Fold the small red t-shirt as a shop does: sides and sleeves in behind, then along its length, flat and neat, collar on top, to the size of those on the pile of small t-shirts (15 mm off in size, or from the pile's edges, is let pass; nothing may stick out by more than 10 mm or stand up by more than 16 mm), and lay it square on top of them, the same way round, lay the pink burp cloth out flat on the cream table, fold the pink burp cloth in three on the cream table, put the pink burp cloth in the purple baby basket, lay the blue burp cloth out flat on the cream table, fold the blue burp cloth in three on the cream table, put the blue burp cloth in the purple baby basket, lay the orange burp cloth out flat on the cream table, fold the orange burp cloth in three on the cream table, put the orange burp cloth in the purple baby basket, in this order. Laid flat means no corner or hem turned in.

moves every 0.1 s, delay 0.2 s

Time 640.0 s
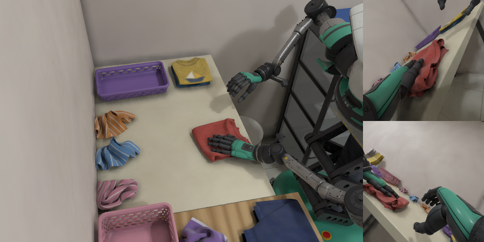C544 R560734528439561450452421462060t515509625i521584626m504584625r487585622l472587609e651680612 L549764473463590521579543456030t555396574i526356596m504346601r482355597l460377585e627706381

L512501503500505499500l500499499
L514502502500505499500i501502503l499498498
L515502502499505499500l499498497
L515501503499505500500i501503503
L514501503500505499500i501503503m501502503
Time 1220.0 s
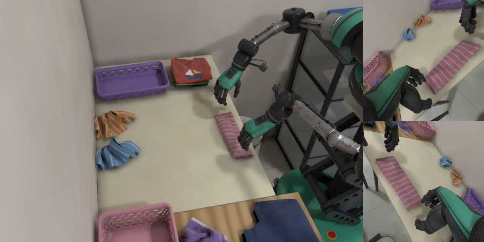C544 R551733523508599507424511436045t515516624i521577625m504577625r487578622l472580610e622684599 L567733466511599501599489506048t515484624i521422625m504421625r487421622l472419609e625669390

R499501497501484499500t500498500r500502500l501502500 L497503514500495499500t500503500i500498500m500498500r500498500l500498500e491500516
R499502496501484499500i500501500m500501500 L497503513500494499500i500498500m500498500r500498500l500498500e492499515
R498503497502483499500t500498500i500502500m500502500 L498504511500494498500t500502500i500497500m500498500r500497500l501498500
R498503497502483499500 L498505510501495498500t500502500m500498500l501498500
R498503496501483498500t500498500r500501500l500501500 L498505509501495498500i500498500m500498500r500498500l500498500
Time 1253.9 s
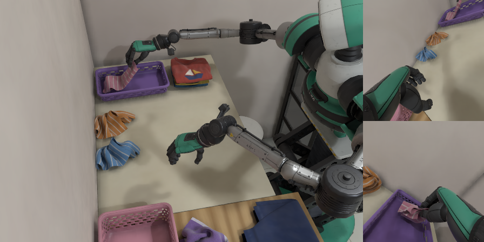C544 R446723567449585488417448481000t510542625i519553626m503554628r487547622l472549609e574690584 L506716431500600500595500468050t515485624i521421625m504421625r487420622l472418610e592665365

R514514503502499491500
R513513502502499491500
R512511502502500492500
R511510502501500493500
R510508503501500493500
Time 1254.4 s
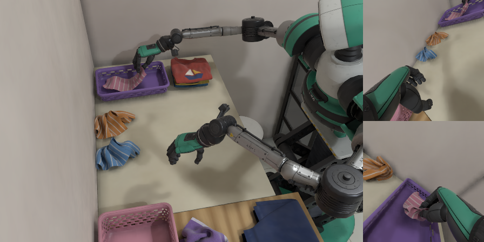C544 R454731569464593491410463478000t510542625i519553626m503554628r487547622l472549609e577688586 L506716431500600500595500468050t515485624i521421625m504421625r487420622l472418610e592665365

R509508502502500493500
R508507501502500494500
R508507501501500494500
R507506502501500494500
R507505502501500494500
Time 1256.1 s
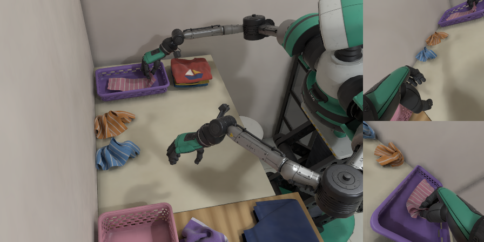C544 R464740571483598496404483477000t510542625i519553626m503554628r487547622l472549609e579686588 L506716431500600500595500468050t515485624i521421625m504421625r487420622l472418610e592665365

R503504499501500499500
R501503500502500494500t507519493i501488495m502492495r500502500l500502500
R500501500502500488500t506509497i501494498m502495497r500504500l500504500
R499500499502500486500t505495499i502507500m501504498r500507500l499513501
R499500499502500487500t504499499i500499499m500498497r500505500l500505500
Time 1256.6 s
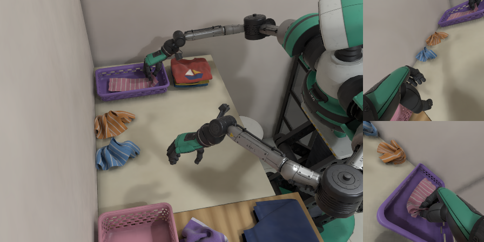C544 R466743571486599497404486477000t510542625i520553626m503554628r487547622l472549609e579687588 L506716431500600500595500468050t515485624i521421625m504421625r487420622l472418610e592665365

R500500500503500488500t504493500i500504499m500503498r500508500l500505499
R501500500503500489500t502496500i500501499m500501499r500504500l501501499
R501501499502500489500t501492500i500508499m500507500r500508500l500507500
R501501499502500489500t500498500i500503500m500503500r500503500l500504500
R500501499503500489500t499494500i500507500m500507500r500507500l500507500
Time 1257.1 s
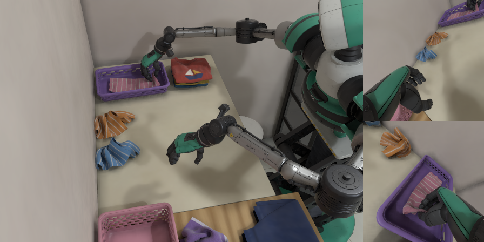C544 R466743571509600502403510477005t515536624i521557625m504557625r487557622l472558609e569687580 L506716431500600500595500468050t515485624i521421625m504421625r487420622l472418610e592665365

R500501499503500489500t499497500i500503500m500504500r500503500l500504500
R501501499503499488500t500492500i500508500m500508500r500508500l500508500
R502501499502499487500t500497500i500503500m500503500r500503500l500502500
R502502499502500488500t500493500i500508500m500507500r500507500l500506500
R502501499502500491500t500493500i500507500m500507500r500507500l500507500
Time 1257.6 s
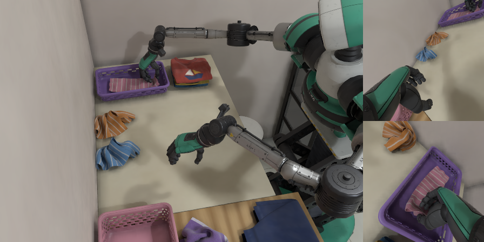C544 R467743571530595507407531478020t515529624i521564625m504565625r487565622l472567609e558685569 L506716431500600500595500468050t515485624i521421625m504421625r487420622l472418610e592665365

R502499499502500495500
Rm500504500
hold
hold
hold
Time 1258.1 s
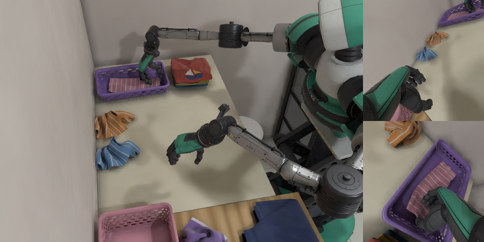C544 R468743571542590510412543479038t515521624i521574625m504573625r487574622l472576609e550678556 L506716431500600500595500468050t515485624i521421625m504421625r487420622l472418610e592665365

hold
Rm500500501
R499493501499500502500
R498482501499500506500
R499473501498500508500t500499500i500501500m500501500r500501500l500501500
R501470501498499510500e523501537
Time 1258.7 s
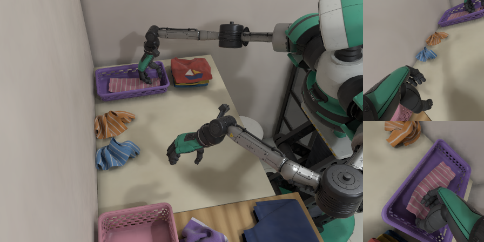C544 R468742571541591510412542479039t515520624i521574625m504574626r487574622l472576609e550679558 L506717431500600500595500468050t515485624i521421625m504421625r487420622l472418610e592665365

R501469500497498512500t500497500i500503500m500502499r500503500l500503500
R503471498497498513500
R503471496496498514500t500496500i500503500m500503500r500503500l500504500
R504472495496497514500
R505473493496496515500t500496500i500503500m500504500r501504500l500503500
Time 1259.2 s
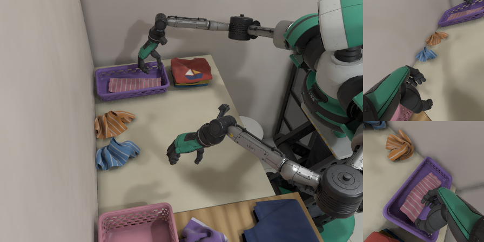C544 R468728571523597507406524475043t515518624i521576625m504576625r487577622l472579609e563680577 L506716431500600500595500468050t515485624i521421625m504421625r487420622l472418610e592665365

R507474489495494514500i500503500l500503500
R510476485495492512500t500497500i500503500m500503500r500503500
R515477480495490510500t500496500i500504500m500504500r500504500l501503500
R520479475496489509500l500503500
R524481471496489508500t500496500i500504500m500504500r500504500l500504500
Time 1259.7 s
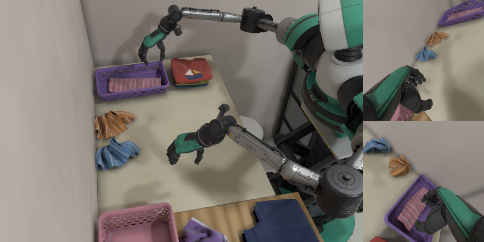C544 R470714565497600499406497465052t515513624i521580625m504580625r488581622l472583609e576678589 L506716431500600500595500468050t515485624i521421625m504421625r487420622l472418610e592665365

R527483469496489507500
R529486468496490506500t500496500i500504500m500504500r500504500l501500501
R529488467496491505500r500502500l500502500
R528490467497492505500t500496500i500504500m500504500r500503500l500502499
R524492472497493504500l500503499
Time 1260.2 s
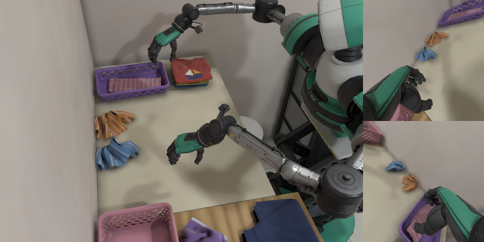C544 R483705550484598490416481449062t515508624i521586625m504586625r488586622l472588609e590669597 L506716431500600500595500468050t515485624i521421625m504421625r487420622l472418610e592665365

R514496484498496502500r500502500
hold
hold
hold
hold
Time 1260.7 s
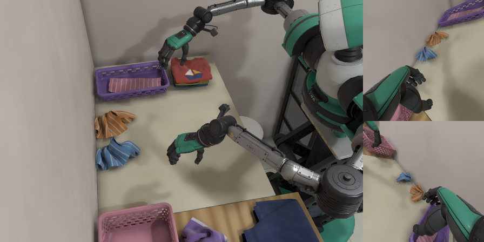C544 R493702539479597485422474442070t514504624i521589625m504590625r488590622l472591609e596661599 L506716431500600500595500468050t515485624i521421625m504421625r487420622l472418610e592665365

hold
R500498500
hold
hold
R497501490501497502500t501502500i500498500m500499500r500499500l500499500
R494503480502495504500t501504500i500497500r500496500l500497501
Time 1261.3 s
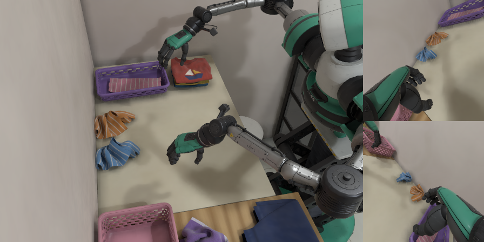C544 R493702539480597485422474442070t514504624i521589625m504590625r488590622l472591609e596661599 L506716431500600500595500468050t515485624i521421625m504421625r487420622l472418610e592665365

R492505475502494505500t501512500i500493500m500497500
R492505475502494505500t500504500i500495500m500495500r500496500l500498500
R493506474503493506500m500495500r500497500l500499499
R493507473503493506500t500503500i500497500m500498500r500496500l500497499
R492508471502492506500t500501500m500498500r500498500l499505499e484517491
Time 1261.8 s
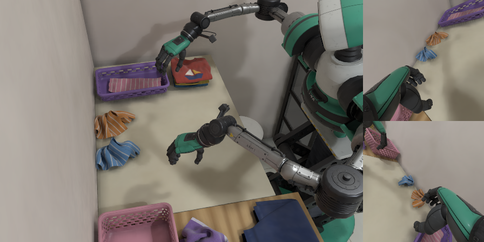C544 R490703530475596485429471435057t516512624i521583625m504587625r488586622l473586610e590669597 L506716431500600500595500468050t515485624i521421625m504421625r487420622l472418610e592665365

R491508470502492506500t500502500m500499500r500495500l499499498
R491508469503492507500t500509499i500495500m500496500l499496499
R491510467503491507500t500504500m500496500r500496500l500497499
R490510466503491507500t500503500i500496500m500495500r500496500l500496500
R490511465503491507500t500501500i500496500m500495500r500495500l500495500
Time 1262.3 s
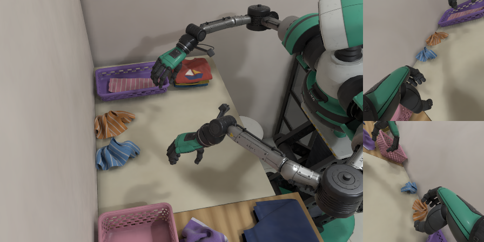C544 R486707514466593486443468424051t515515624i521580625m504583625r488580622l473582609e581679592 L506716431500600500595500468050t515485624i521421625m504421625r487420622l472418610e592665365

R490512463503491507500m500495500
R489513462502492507500t500503500m500495500l500497500
R489513460501493507500t500504500i500498500m500499500
R490513459501493507500t499500500m500498500r500499500l500498500
R491514459501493507500t500502500
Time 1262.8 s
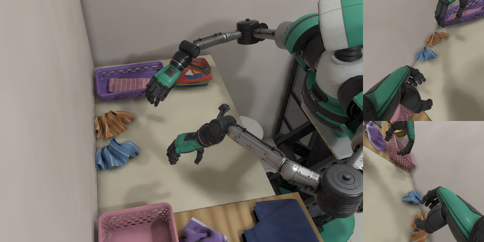C544 R480713494457589484461466415040t515519624i521574625m504575625r488574622l472577609e570689580 L506716431500600500595500468050t515485624i521421625m504421625r487420622l472418610e592665365

R491515459501493507500t500507499i500497500m500497500r500498500l500498500
R491516461501493507500t500501500i500501500m501500500
R490516464500494507500t500505500i500497500m500498500r500498500
R489517470500494506500t500498501i500500501
R489518474501494506500t500502500i500499500m500499500l500499500
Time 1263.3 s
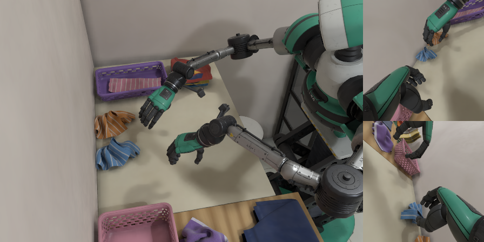C544 R475720472449583480477464410031t515525624i521571625m504572625r488572622l472574609e561698565 L506716431500600500595500468050t515485624i521421625m504421625r487420622l472418610e592665365

R489518479501495505500t500498500m500499500
R489519483500496504500e493503481
R488521487
R488524489
R488524491
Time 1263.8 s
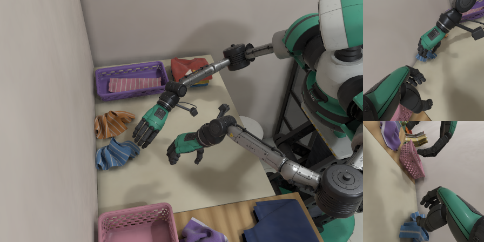C544 R469730458443578475489463408031t515524624i521570625m504571625r488571622l472573609e557701552 L506716431500600500595500468050t515485624i521421625m504421625r487420622l472418610e592665365

R487523493
R485521495
R485518496
R491511498
hold
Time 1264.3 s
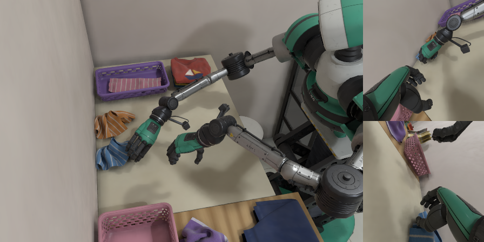C544 R461742454443578475490463408032t515523624i521570625m504570625r488571622l472573609e555704540 L506716431500600500595500468050t515485624i521421625m504421625r487420622l472418610e592665365

R500500501500500500500
hold
hold
R499500499
R498500499
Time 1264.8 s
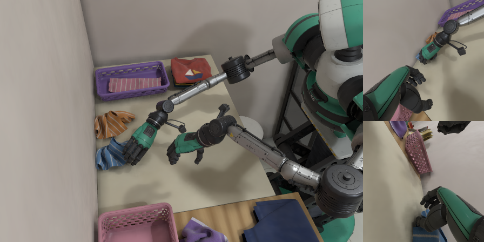C544 R459745453443578475490463408032t515523624i521570625m504570625r488571622l472573609e555704536 L506716431500600500595500468050t515485624i521421625m504421625r487420622l472418610e592665365

R497500500
R496500501
R495500501
R495499500
R495499500
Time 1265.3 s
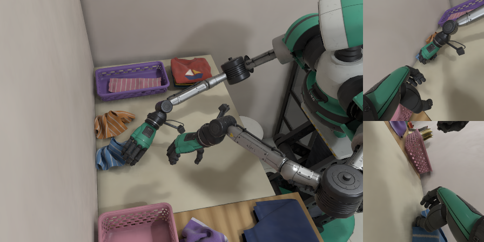C544 R457745453442578475490463408032t515524624i521570625m504570625r488571622l472573609e555704534 L506716431500600500595500468050t515485624i521421625m504421625r487420622l472418610e592665365

R495498501
R495497502
R495497501499500500500
R495497500
R496497501
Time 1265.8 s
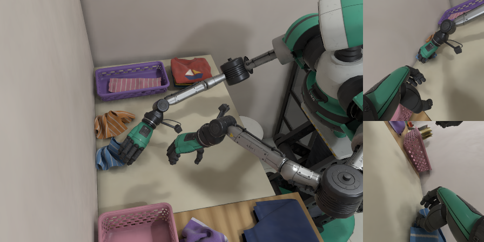C544 R454744454442578475490463408032t515524624i521570625m504570625r488571622l472573609e553703531 L506716431500600500595500468050t515485624i521421625m504421625r487420622l472418610e592665365

R497496501
R497497501
R498497500
hold
hold
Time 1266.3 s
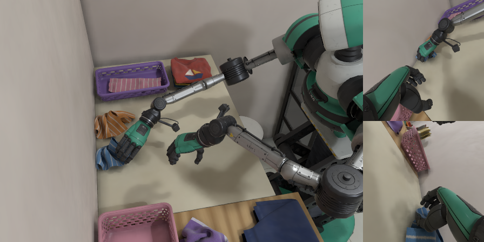C544 R452743454443578475490462408032t515524624i521570625m504570625r488571622l472573609e553701529 L506716431500600500595500468050t515485624i521421625m504421625r487420622l472418610e592665365

hold
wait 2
R499499501
R498497501
R497496500
R496496500
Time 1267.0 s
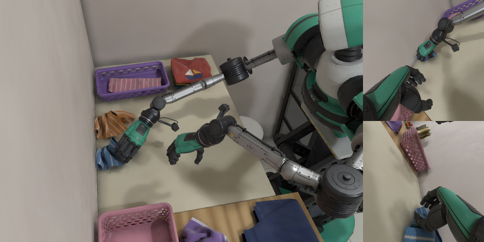C544 R451742454442578475490462408032t515524624i521570625m504570625r488571622l472573609e552701529 L506716431500600500595500468050t515485624i521421625m504421625r487420622l472418610e592665365

R497496500
R497497501
R498498501
hold
hold
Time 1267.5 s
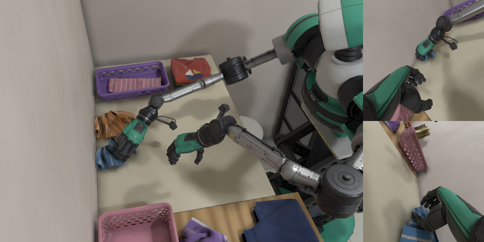C544 R450741454442578475490463408032t515524624i521570625m504570625r488571622l472573609e551699527 L506716431500600500595500468050t515485624i521421625m504421625r487420622l472418610e592665365

hold
R501500502t500502500i500498500m500498500r500497500l500497500
R501501504t500507500i500493500m500493500r500494500l500492500
R501501505t500502500i500497500m500499500l500495500
R501501504t500505499i500498500m500499500r500495500l500496500
R501501504t499500500i500499500m500498500l500498500
R500501503t500503500i500496500m500495500r500494500l500494500
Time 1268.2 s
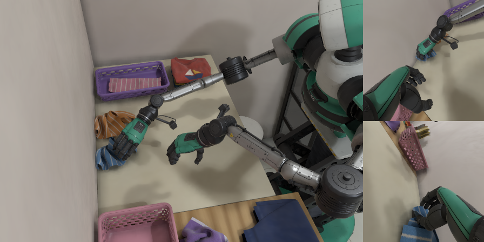C544 R450741455442578475490463408023t515528624i521566625m504566625r488566622l472567609e552700528 L506716431500600500595500468050t515485624i521421625m504421625r487420622l472418610e592665365

R500501503t500502501m500495500r500494500
R501501502t500503500i500496500m500495500r500494500l501494500
Rt500504500i500496500m500495500r500494500l501494500
Rt500504500i500496500m500495500r500494500l500494500
Rt500504500i500496500m500495500r500494500l500495500
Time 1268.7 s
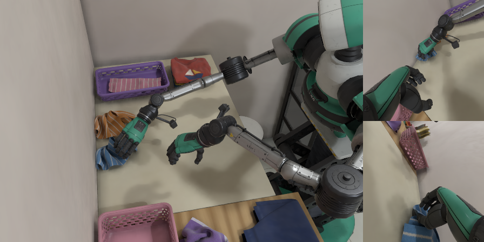C544 R450742457442578475490462408016t515531624i521562625m504562625r488558622l472561609e552700529 L506716431500600500595500468050t515485624i521421625m504421625r487420622l472418610e592665365

Rt500504500i500496500m500495500r500494500l500495500
Rt500504500i500496500m500495500r500494499l500494500
Rt500504500i500495500m500495500
Rt500504500i500495500m500495500
Rt500505500i500495500m500495500
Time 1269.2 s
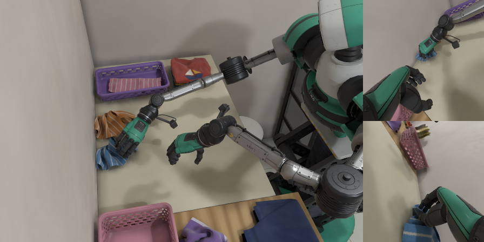C544 R450742457442578475490462408003t515537624i521556625m504554625r488549622l472552610e552700529 L506716431500600500595500468050t515485624i521421625m504421625r487420622l472418610e592665365

Rt500506500i500494499m500495500
Rt500507499i500493498m500496499
Rt501510497m500496498
Rt502519493i498489496m501493496
Rt503527489i498485494m501491495
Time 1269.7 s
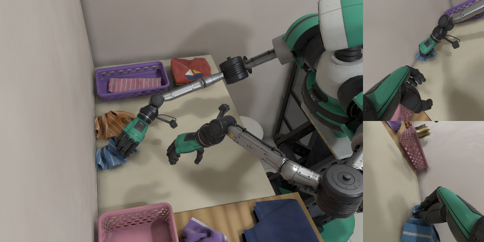C544 R450742457442578475490462408000t514538626i522552626m503549627r488547621l472549609e552700529 L506716431500600500595500468050t515485624i521421625m504421625r487420622l472418610e592665365

Rt504528488
Ri497486494
hold
R500499500
R501495500
R503491500
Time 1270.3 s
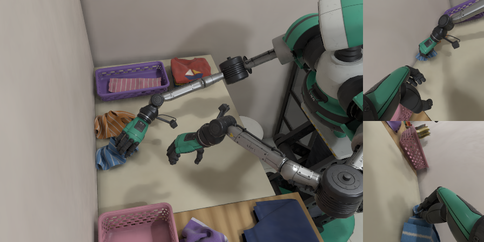C544 R450742457442578475490462408000t512541624i522548625m502549626r488547621l472549609e552700529 L506716431500600500595500468050t515485624i521421625m504421625r487420622l472418610e592665365

R505488500
R506487499
R506486499e499496515
R507486499e499495515
R506486499
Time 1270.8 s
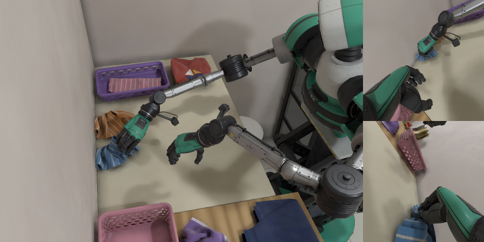C544 R452738457442578475490462408000t512541624i521548625m502549626r488547621l472549609e552700534 L506716431500600500595500468050t515485624i521421625m504421625r487420622l472418610e592665365

R506486499
R505487499
R504489500
R503494499
R501498500
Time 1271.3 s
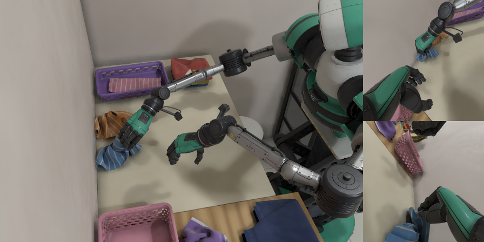C544 R455731456443578475490462408000t512541624i521548625m502549626r488547621l472549609e552698540 L506716431500600500595500468050t515485624i521421625m504421625r487420622l472418610e592665365

hold
hold
hold
hold
hold
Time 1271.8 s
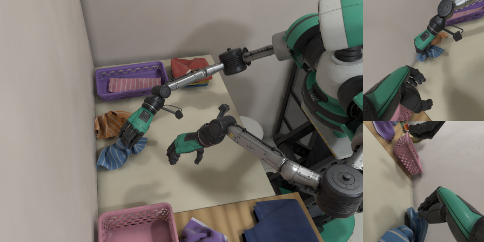C544 R456729456443578474490462408000t512541624i521548625m502549626r488547621l472549609e552698541 L506716431500600500595500468050t515485624i521421625m504421625r487420622l472418610e592665365

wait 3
R502488501
R503477501
R503471502499500499500
R504471502499499498500
R504468502499499498500
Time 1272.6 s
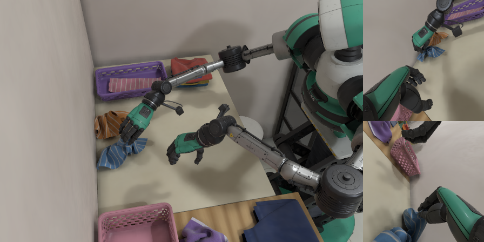C544 R456723457443578474490462408000t512541624i521548625m502549626r488547621l472549609e551696543 L506716431500600500595500468050t515485624i521421625m504421625r487420622l472418610e592665365

R505467502498499498500
R506465503
R507463503498499499500
R507461504498499498500e497484510
R508460505497500498500
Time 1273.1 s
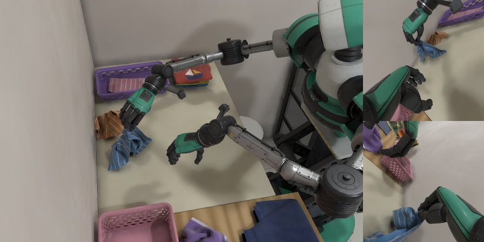C544 R459706458446579471490460409000t512541624i521548625m502549626r488547621l472549609e550691547 L506716431500600500595500468050t515485624i521421625m504421625r487420622l472418610e592665365

R509459507496500498500
R511458508496500498500
R512458509496500498500
R512458510495500499500
R512460510496500499500
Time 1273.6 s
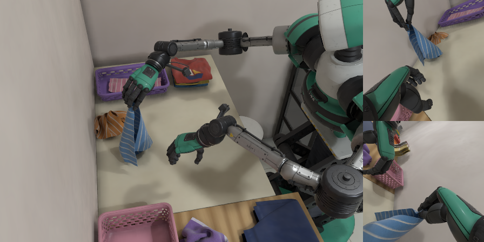C544 R464685461448579467489455411000t512541624i521548625m502549626r488547621l472549609e549684552 L506716431500600500595500468050t515485624i521421625m504421625r487420622l472418610e592665365

R511461510496500498500e501486510
R511463510496500498500e502486510
R511465510495501498500
R511466510495501499500
R510469510496501499500
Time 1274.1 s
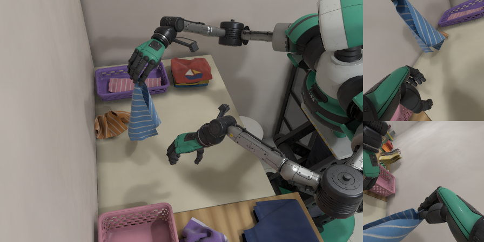C544 R470665467450578461487449415000t512541624i521548625m502549626r488547621l472549609e550677558 L506716431500600500595500468050t515485624i521421625m504421625r487420622l472418610e592665365

R510472510497501499500
R510473509497501499500
R509474509496501499500
R509477508497500499500
R506486505498500499500
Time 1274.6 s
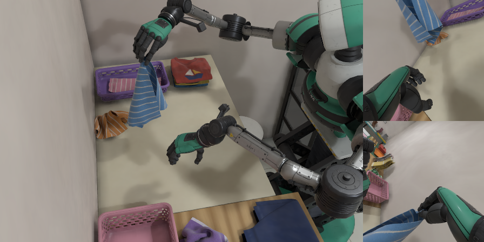C544 R475649472451576457484443419000t512541624i521548625m502549626r488547621l472549609e551673562 L506716431500600500595500468050t515485624i521421625m504421625r487420622l472418610e592665365

R502494502
hold
hold
hold
hold
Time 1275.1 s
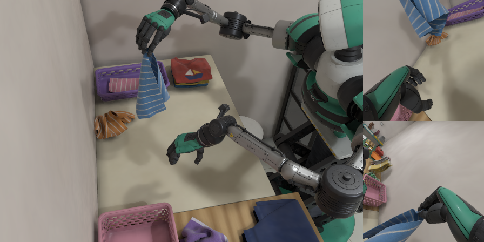C544 R477644473452575455483441421000t512541624i521548625m502549626r488547621l472549609e551671563 L506716431500600500595500468050t515485624i521421625m504421625r487420622l472418610e592665365

hold
hold
hold
B499500500
B491500500
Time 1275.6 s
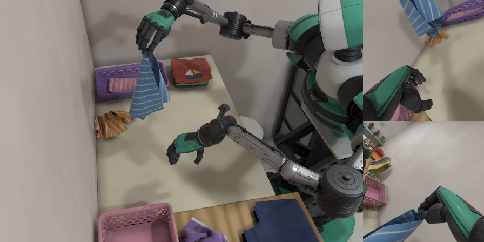C544 R477644473452575455483441421000t512541624i521548625m502549626r488547621l472549609e551671563 L506716431500600500595500468050t515485624i521421625m504421625r487420622l472418610e592665365

B478500500
B463500499
B452499499
B444499499
B441499499
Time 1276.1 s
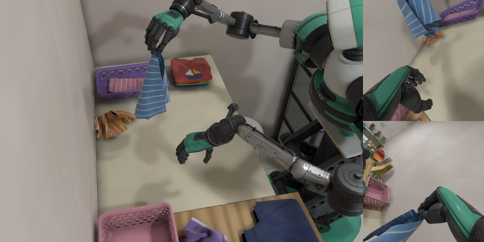C544 R487645476452575455482441421000t512541624i521548625m502549626r488547621l472549609e560671565 L516717433500600500595500468050t515485624i521421625m504421625r487420622l472418610e600665367

B442500498
B448500499
B457500499
B470499499
B485500500
